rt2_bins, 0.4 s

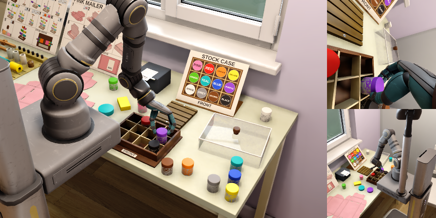R 351 -118 71, -32 -28 -91, 66 -75 -1, 33, tips 13 15 104, 17 61 105, 3 61 105. Base. Camera -453 -742 894, 64 50 -58, 62 -78 2

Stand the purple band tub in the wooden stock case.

0 129 128 115 128 128 128 198 128 128 128 128 128 128 128 128 128 128 128 128
